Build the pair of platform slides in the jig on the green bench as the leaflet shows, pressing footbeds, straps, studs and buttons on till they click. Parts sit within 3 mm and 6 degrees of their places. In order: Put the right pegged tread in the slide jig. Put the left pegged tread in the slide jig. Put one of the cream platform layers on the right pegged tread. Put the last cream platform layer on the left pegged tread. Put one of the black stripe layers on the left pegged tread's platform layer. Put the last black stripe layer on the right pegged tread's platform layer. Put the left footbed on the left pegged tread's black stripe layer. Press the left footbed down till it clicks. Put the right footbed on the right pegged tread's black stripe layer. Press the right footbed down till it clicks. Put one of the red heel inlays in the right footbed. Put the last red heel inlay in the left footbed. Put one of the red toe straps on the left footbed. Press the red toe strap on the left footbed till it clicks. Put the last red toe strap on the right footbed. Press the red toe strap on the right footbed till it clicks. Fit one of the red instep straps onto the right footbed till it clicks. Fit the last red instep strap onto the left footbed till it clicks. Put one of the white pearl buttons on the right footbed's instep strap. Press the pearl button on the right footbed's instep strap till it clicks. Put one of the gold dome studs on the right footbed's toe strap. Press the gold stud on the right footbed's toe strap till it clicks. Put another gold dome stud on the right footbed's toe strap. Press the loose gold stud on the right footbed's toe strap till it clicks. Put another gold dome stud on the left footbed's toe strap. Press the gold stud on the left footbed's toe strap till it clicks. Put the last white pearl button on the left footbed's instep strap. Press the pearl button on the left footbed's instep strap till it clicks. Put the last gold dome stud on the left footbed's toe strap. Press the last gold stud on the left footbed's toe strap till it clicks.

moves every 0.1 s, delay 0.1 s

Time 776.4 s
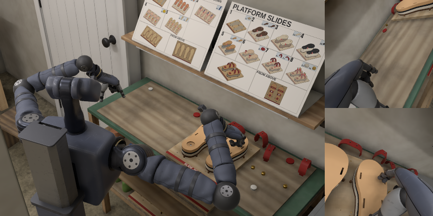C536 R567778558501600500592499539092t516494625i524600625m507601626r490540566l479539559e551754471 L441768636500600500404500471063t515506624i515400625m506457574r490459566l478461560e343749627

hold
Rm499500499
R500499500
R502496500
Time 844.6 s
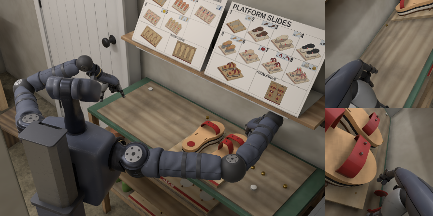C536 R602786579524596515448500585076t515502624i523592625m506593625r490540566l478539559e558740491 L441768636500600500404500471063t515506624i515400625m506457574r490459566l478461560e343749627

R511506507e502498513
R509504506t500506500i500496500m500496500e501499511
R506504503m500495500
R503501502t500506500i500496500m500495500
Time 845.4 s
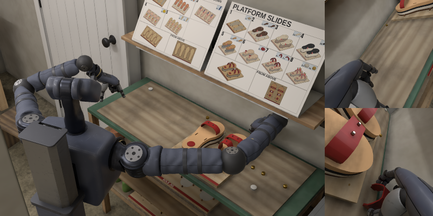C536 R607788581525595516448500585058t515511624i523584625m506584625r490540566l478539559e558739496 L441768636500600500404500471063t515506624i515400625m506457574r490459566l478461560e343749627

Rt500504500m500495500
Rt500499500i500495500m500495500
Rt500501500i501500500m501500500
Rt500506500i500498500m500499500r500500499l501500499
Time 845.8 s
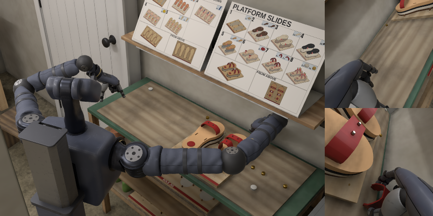C536 R607788581525595516448500585054t515511624i523580626m506580625r490540566l478539559e558739496 L441768636500600500404500471063t515506624i515400625m506457574r490459566l478461560e343749627

Rt501513499i500498499m500498499r500500497l501500497
Rt501513499i499496500m500495499
Rt501512499i499494500m500494499r500500497
Ri500493500m500493499r500500497l501500498
Rl501501498
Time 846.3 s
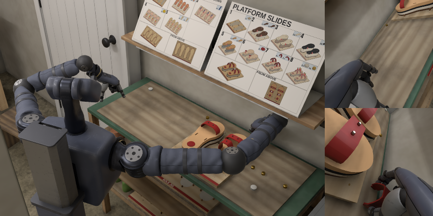C536 R607788581525595516448500585052t515514624i524581626m506580625r490540562l479540556e558739496 L441768636500600500404500471063t515506624i515400625m506457574r490459566l478461560e343749627

Ri500493499r500500497l500501498
Rr500500497l500500498
hold
Rt501512499r500501497l500501498
R500499500
R498492500501500500500
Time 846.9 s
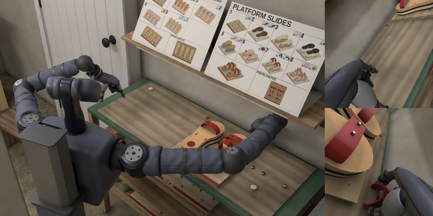C536 R607788581525595516448500585052t515514624i524580625m506580625r490541557l479541552e558739496 L441768636500600500404500471063t515506624i515400625m506457574r490459566l478461560e343749627

R494484500503500499500r500501499l500501498
R484479499509499496500
R475477499514498494500
R468475500518498492500i499495500m500495499r499502499
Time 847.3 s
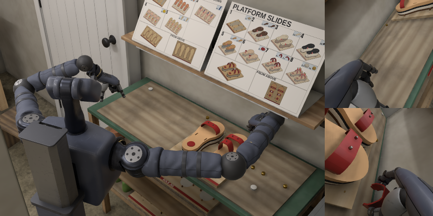C536 R601780582530591527446492584052t515513625i524580625m506580625r490541556l478542551e557741486 L441768636500600500404500471063t515506624i515400625m506457574r490459566l478461560e343749627

R463472502520499492500
R459473502516499494500
R456476501510497497500
R452478499502495500500
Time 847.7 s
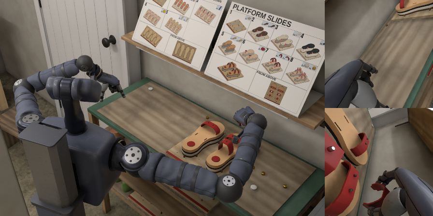C536 R584768583537579548443479580052t516514625i523581626m506580625r490543556l478542550e551749471 L441768636500600500404500471063t515506624i515400625m506457574r490459566l478461560e343749627

R449480496495494503500
R447483494490493505500
R447488494487492505500
R449496495485492505500
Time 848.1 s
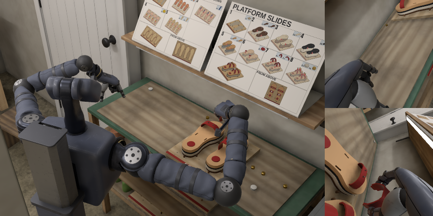C536 R561761581529586541436485576052t516514625i523581626m506580625r490543556l478542550e552748472 L441768636500600500404500471063t515506624i515400625m506457574r490459566l478461560e343749627

R452505495484492504500
R459512496485494503500
R469516497488495502500
R481517498493497502500
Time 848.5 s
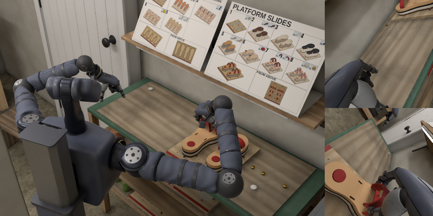C536 R543765578522594524430498571052t516514625i523581626m506580625r490543556l478542550e554745477 L441768636500600500404500471063t515506624i515400625m506457574r490459566l478461560e343749627

R491516499496499501500
R497510500
hold
hold
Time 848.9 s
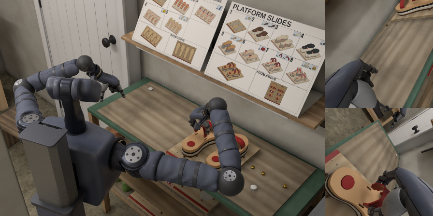C536 R540770578521595521429500571052t516514625i523581626m506580625r490543556l478542550e554745478 L441768636500600500404500471063t515506624i515400625m506457574r490459566l478461560e343749627

hold
R500503500499499499500
R500506500498499499500
R499506500
R499505500
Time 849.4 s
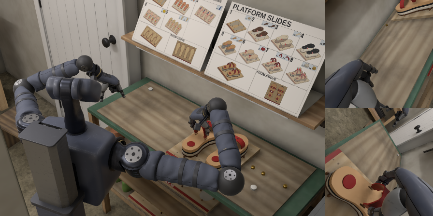C536 R540772578522596520429502570052t516514625i523581626m506580625r490543556l478542550e554744478 L441768636500600500404500471063t515506624i515400625m506457574r490459566l478461560e343749627

R500505499
R500505499
R500505500
R500505500
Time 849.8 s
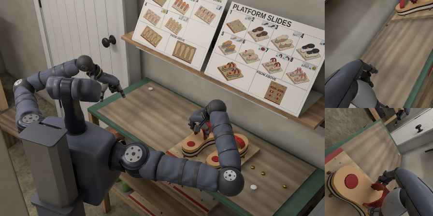C536 R540774578522596520429502570052t516514625i523581626m506580625r490543556l478542550e554745477 L441768636500600500404500471063t515506624i515400625m506457574r490459566l478461560e343749627

R500504500
R500503500
R500502500
hold
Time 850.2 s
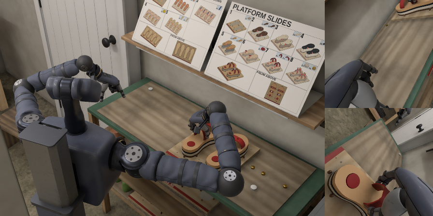C536 R540775578522596520429502570052t516514625i523581626m506580625r490543556l478542550e554745477 L441768636500600500404500471063t515506624i515400625m506457574r490459566l478461560e343749627

hold
R500502500t501521496i499489499m500490498r500500501l500499501
R500503500t502533491i499483497m499484496
R500506500t503537490i499482497m499483496
R500509500t503537489i499481496m499482495
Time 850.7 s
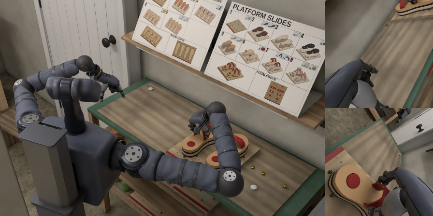C536 R540776578522595520429501570050t515515624i523580625m506579625r490543557l478541551e554745477 L441768636500600500404500471063t515506624i515400625m506457574r490459566l478461560e343749627

R500512500i499481497r500500499l501501500
R501516500499499500500
R501517500
R501518500
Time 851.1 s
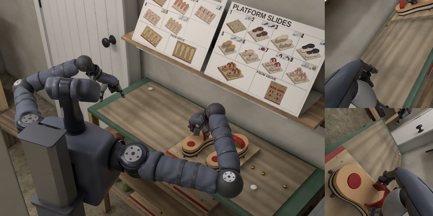C536 R540776578523595522429501570050t513514624i523578625m505578624r490543556l478542551e554745476 L440768636500600500404500471063t515506624i515400625m506457574r490459566l478461560e343749627

R502518501
R502517501
R502512500
R502506500
R502502501
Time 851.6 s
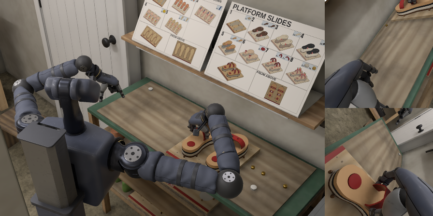C536 R540776578523595521429501570050t513513624i523578625m505578624r490543556l478542551e554745476 L440768636500600500404500471063t515506624i515400625m506457574r490459566l478461560e343749627

R502499500t503529494i499487498m501487497
R501499500t500510499i499495499m500495499
R501499500t499499500i499500500m499500500
Rt499497500i500502500m499502500
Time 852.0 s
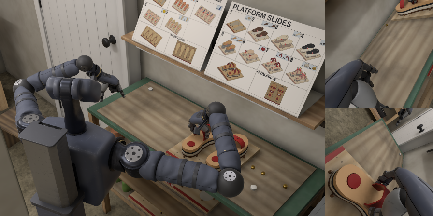C536 R540776578522595520428502570051t514513624i523580625m505579624r490543556l478542551e554745477 L441768636500600500404500471063t515506624i515400625m506457574r490459566l478461560e343749627

Rt499496500i500502500m499503500
Rt499496500i500503500m500503500
R500499500t500492500i500508500m501509500r500499502l501498502
Rt501495500i500508500r500498506l500499503
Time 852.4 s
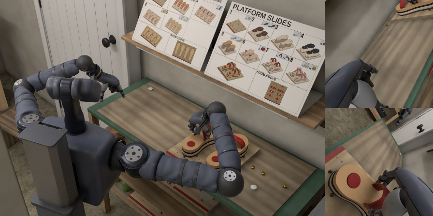C536 R540776578522595520428502570059t513509624i523583625m505583624r490543556l478542551e554745477 L441768636500600500404500471063t515506624i515400625m506457574r490459566l478461560e343749627

Ri500504500m501504501r500499504l501498506
Rr500499503l500499504
Rr500500502
Rt501501501l500500502
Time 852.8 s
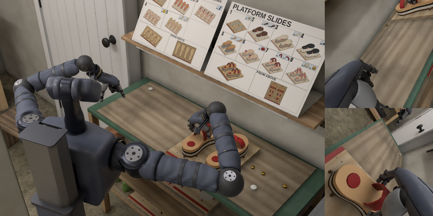C536 R540776578522595520428502570069t514505624i523589625m506588625r490541561l479540556e554745477 L441768636500600500404500471063t515506624i515400625m506457574r490459566l478461560e343749627

R499495500r500500502
R499487500500501500500r500500502l500500502
R497479499500502500500r500500502
R495473498499503499500m501500500r500500502
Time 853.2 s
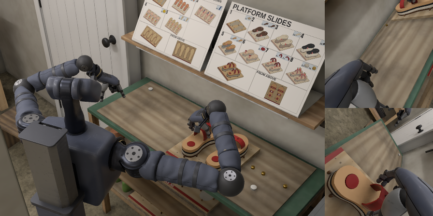C536 R540772578522595520429502571068t515506625i523589625m506588625r490541564l478540558e554744478 L441768636500600500404500471063t515506624i515400625m506457574r490459566l478461560e343749627

R494473496l501500501
R494479494500501500500
R493490491r500499501
R492503487500498500500
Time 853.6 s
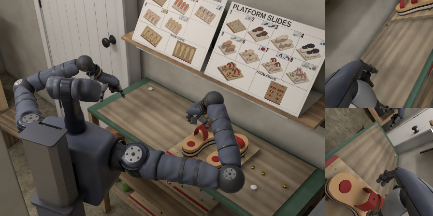C536 R537762576523595519431502572068t515506625i523589625m507588625r490541565l479539559e554743478 L441768636500600500404500471063t515506624i515400625m506457574r490459566l478461560e343749627

R492513484500496500500
R491518482500497501500
R493518484
R498518488
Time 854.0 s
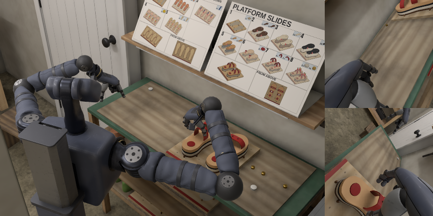C536 R534767569522595520428502570068t515506625i523589625m507588625r490540566l479540560e551748471 L441768636500600500404500471063t515506624i515400625m506457574r490459566l478461560e343749627

R501514492
hold
hold
hold
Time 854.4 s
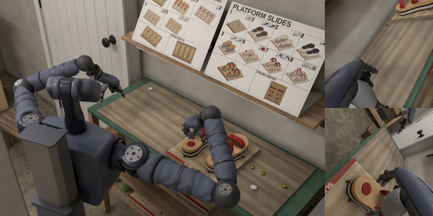C536 R534772566522596520428502570068t515506625i523589625m507588625r490540566l479540560e550749468 L441768636500600500404500471063t515506624i515400625m506457574r490459566l478461560e343749627

Rt500499500i500501500m500499500
Rt500495500i498505501m499488496
Rt500489500i495511500m498466480
Rt500485499i494514499m499460462
Rt500487498i494511497m501470459
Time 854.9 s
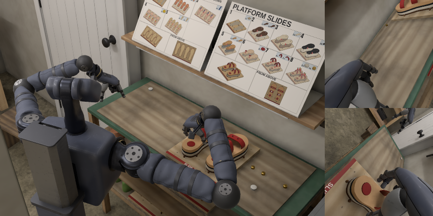C536 R534772566522596520428502570068t515498625i520597626m505564614r490540566l479540560e550749468 L441768636500600500404500471063t515506624i515400625m506457574r490459566l478461560e343749627

Ri496506498
hold
Rm500499494
Rm500500495
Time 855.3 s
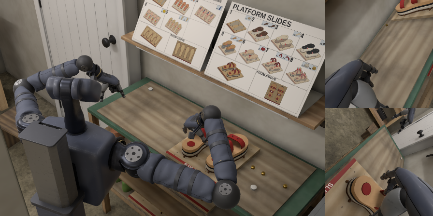C536 R534772566522596520428502570072t515488623i515606624m506544579r490540566l479540560e550749468 L441768636500600500404500471063t515506624i515400625m506457574r490459566l478461560e343749627

hold
hold
hold
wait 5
R506500493499502501500t500503501i500492502e497507495
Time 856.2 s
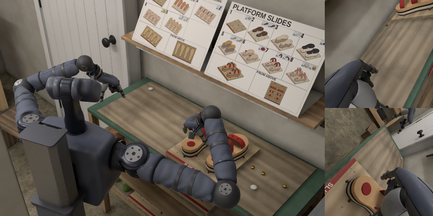C536 R534772566522596520428502570072t515488623i515606624m506544575r490540566l479540560e550749468 L441768636500600500404500471063t515506624i515400625m506457574r490459566l478461560e343749627

R513501486499504502500t500511502i500483500e493510488
R523501476499506503500t500511501i500483497e488514483
R531501468498507504500t500512500i500487492
R537501461497509506500t500508497i501488484
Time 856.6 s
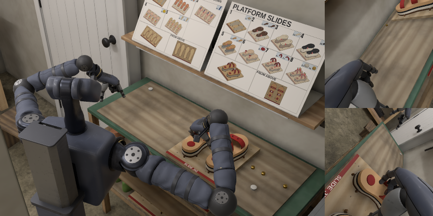C536 R543772557519597517434500575051t515500625i515586621m506544575r490540566l479540560e545755461 L441768636500600500404500471063t515506624i515400625m506457574r490459566l478461560e343749627

R542502456497510507500t500510492i501489487
R544502454497510507500t501513484i501490491e484513483
R544502455497511506500t501510485i500498497e487510487
R545504459497512506500t501511489i501496499e491505491
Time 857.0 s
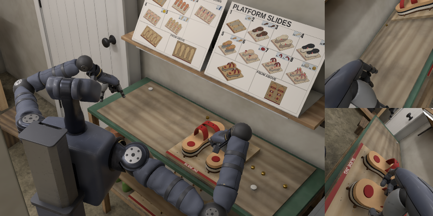C536 R561773537511599511447497585029t516514611i516574608m506544575r490540566l479540560e537760452 L441768636500600500404500471063t515506624i515400625m506457574r490459566l478461560e343749627

R545508463496512506500t499503499i500498499e495501495
R546513468495513505500t499505501i501491497m500500498r500500498l500500498e499499499
R545518473495514505500t500504499i500498500m500500499r500501500l500499500
R538521479495513504500t501506496i501496499m500500499r500500499l500500499
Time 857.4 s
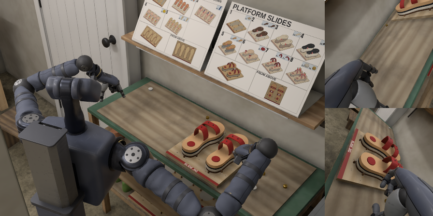C536 R580779522503600504464497593021t516520609i517568606m506544573r490540565l479539559e536760451 L441768636500600500404500471063t515506624i515400625m506457574r490459566l478461560e343749627

R529520484496510503500t502512494i502490497m500500497r500501498l500500498
R518519491497506501500t500499499i500500501m500500501r500500501l500500501
R509518496499503500500t500497501i499505502
R503511499m500500502r500500502l500500502
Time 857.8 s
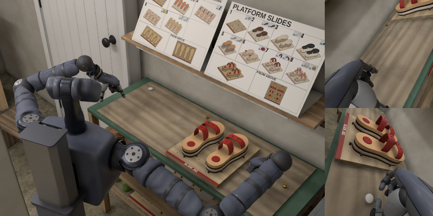C536 R588787517499600500474500597016t517525605i518567607m506544574r490540566l479539559e537759451 L441768636500600500404500471063t515506624i515400625m506457574r490459566l478461560e343749627

Rt500498501m500500501
hold
hold
R499501500
R498503501
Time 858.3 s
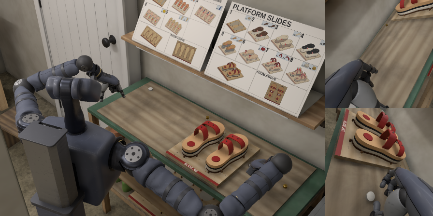C536 R589788517500600500475500597020t517523606i517571608m506544574r490540566l478539560e536759451 L441768636500600500404500471063t515506624i515400625m506457574r490459566l478461560e343749627

R497506501
R497508501
R498511500
R499514500
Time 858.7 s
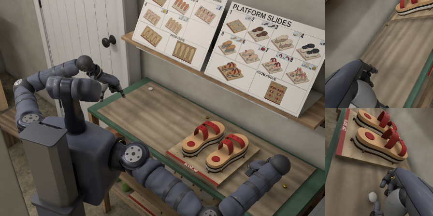C536 R588791518500600500474500597020t517523606i517571608m506544574r490540566l478539560e535760450 L441768636500600500404500471063t515506624i515400625m506457574r490459566l478461560e343749627

R500514500
R500511500t500504500i500496500e499505500
R500508500499500499500i500495500
R500505500t501504500
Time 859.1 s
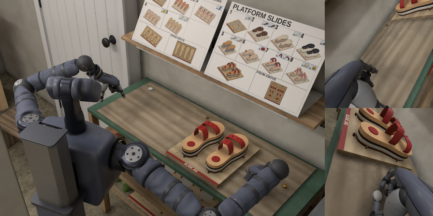C536 R587797517500600500475500597017t517524606i517569608m506544574r490540566l478539560e535761450 L441768636500600500404500471063t515506624i515400625m506457574r490459566l478461560e343749627

R500502500500500500500t501503500i501495500
Ri501495500
Rt500502500
Rt500503500i500495500
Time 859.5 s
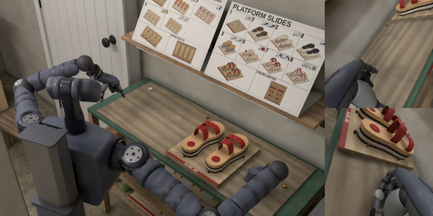C536 R588798517500600500475500597011t518528606i518563608m506544574r490540566l478539560e535761450 L441768636500600500404500471063t515506624i515400625m506457574r490459566l478461560e343749627

Rt500499500i500499500
Rt500501499i500497499m500500498r500500498l501500499
Rt500502498i501497498m500500497r500500497l501500497
Rt500505498i500496498m500500497
Rm500500497r500500497
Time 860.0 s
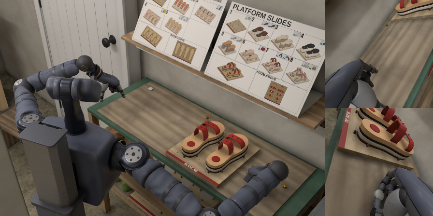C536 R588797517500600500474500597009t518529606i518562608m506544572r490540564l479539557e535761450 L441768636500600500404500471063t515506624i515400625m506457574r490459566l478461560e343749627

Ri501495498m500500497r500500497l500500498
Rt500503499m500500497l500500498
Rm500500497r500500497l500500498
R500499500m500500497r500500497l500501498
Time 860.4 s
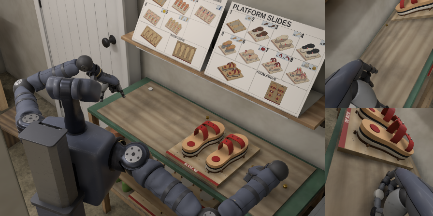C536 R588797517500600500475500597009t518530607i518562608m506544568r490540561l479539555e535761450 L441768636500600500404500471063t515506624i515400625m506457574r490459566l478461560e343749627

R498492502
R496483506m500501498r500501498l500501498
R491474515
R484467525
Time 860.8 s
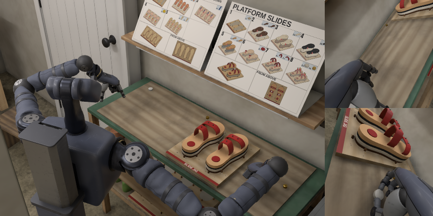C536 R586791521500600500475500597009t518530607i518562608m506544565r490541558l478541553e536760450 L441768636500600500404500471063t515506624i515400625m506457574r490459566l478461560e343749627

R479462533m500500499r499502499l500501499
R476458538e514493515
R475458540501500501500
R475461540
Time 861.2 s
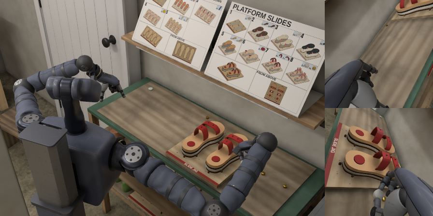C536 R576773536500600500474500597009t518530607i518562608m506544565r490543557l478541552e542756457 L441768636500600500404500471063t515506624i515400625m506457574r490459566l478461560e343749627

R476467538500500500500
R477472536
R481481530
R486489522500500500500
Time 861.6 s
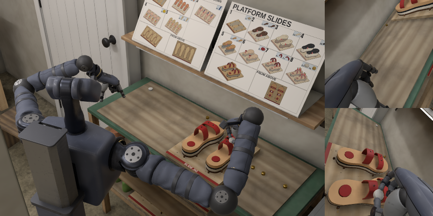C536 R566761552500600500475500597009t518530607i518562608m506544565r490543557l478542552e548750466 L441768636500600500404500471063t515506624i515400625m506457574r490459566l478461560e343749627

R491499513
R495506506
R498506502
hold
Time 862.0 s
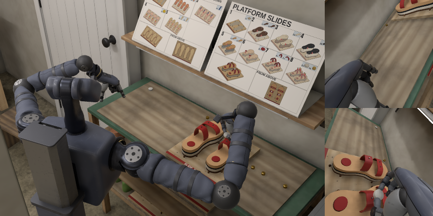C536 R564762556500600500475501597009t518530607i518562608m506544565r490543557l478542552e549749467 L441768636500600500404500471063t515506624i515400625m506457574r490459566l478461560e343749627

hold
hold
R501500500500499500500
R502501500500498500500
R502506500
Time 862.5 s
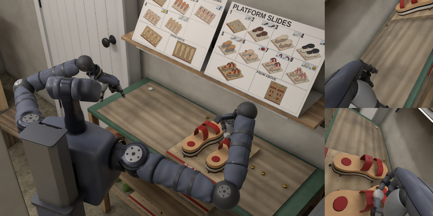C536 R564762556500600500473500596009t518530607i518562608m506544565r490543557l478542552e549749467 L441768636500600500404500471063t515506624i515400625m506457574r490459566l478461560e343749627

R501510500500499500500
R500511500
R500510500
R500507500
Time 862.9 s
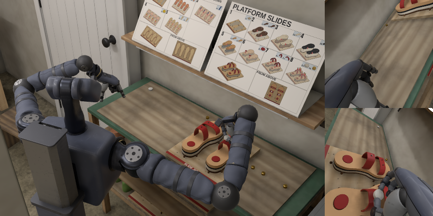C536 R564767556500600500472500596009t518530607i518562608m506544565r490543557l478542552e549749466 L441768636500600500404500471063t515506624i515400625m506457574r490459566l478461560e343749627

R500505500
R499504500
R499503500
R500502500
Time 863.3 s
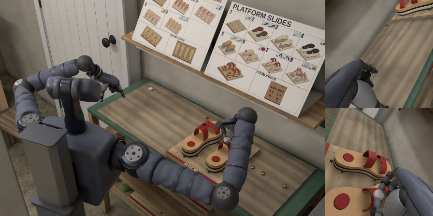C536 R564768556500600500472500596009t518530607i518562608m506544565r490543557l478542552e548750465 L441768636500600500404500471063t515506624i515400625m506457574r490459566l478461560e343749627

R500502500
hold
R500500500
hold
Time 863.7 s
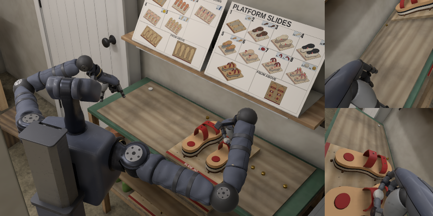C536 R564769556500600500472500596009t518530607i518562608m506544565r490543557l478542552e548750465 L441768636500600500404500471063t515506624i515400625m506457574r490459566l478461560e343749627

hold
Rt500502499i500497499
R500499500t499500500i500499500
Rt500498500i500502500
R500499500t500497500i500503500
